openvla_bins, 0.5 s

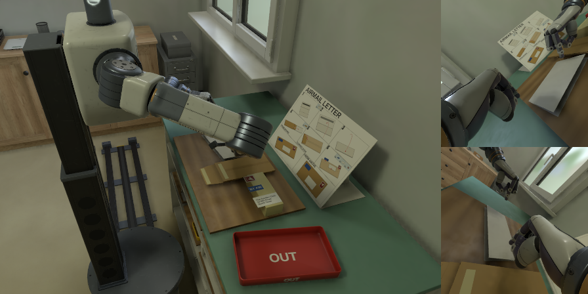R 48 -3 1342, -5 48 88, -5 -88 48, 0, tips 21 44 80, 18 48 125, 6 44 75, -10 40 66, -22 39 60. L -41 -144 1476, 48 75 45, -86 32 39, 0, tips 21 -44 80, 17 -47 124, 6 -43 75, -10 -40 66, -22 -39 59. Base. Camera 854, 2 -80 -60

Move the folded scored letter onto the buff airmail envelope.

127 127 129 128 128 128 0 128 128 128 128 128 128 128 128 128 128 128 128 128 128 128 123 124 126 127 136 130 0 128 128 128 128 128 128 128 128 128 128 128 128 128 128 128 128 128 128
